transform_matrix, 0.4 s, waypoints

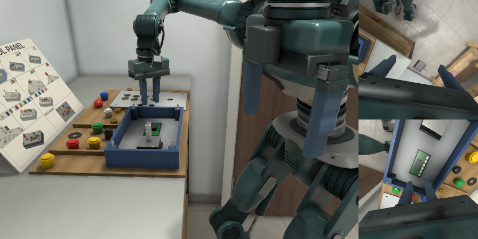R 380 -224 110, 2 0 -100, 97 26 2, 29. L 335 289 256, 0 0 -100, 0 100 0, 110. Base. Camera 546 537 401, -29 -86 -42, -95 32 -1
right matrix: -0.258 0.966 0.019 0.380 0.966 0.258 -0.003 -0.224 -0.008 0.018 -1.000 0.110; gripper: 0.029
left matrix: -1.000 0.000 0.000 0.335 0.000 1.000 -0.001 0.289 0.000 -0.001 -1.000 0.256; gripper: 0.110
base: 0.000 0.000 0.000

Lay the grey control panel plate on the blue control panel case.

right matrix: -0.686 0.727 0.028 0.341 0.727 0.687 -0.007 -0.358 -0.024 0.016 -1.000 0.079
left matrix: -1.000 0.000 0.000 0.335 0.000 1.000 0.000 0.289 0.000 0.000 -1.000 0.256
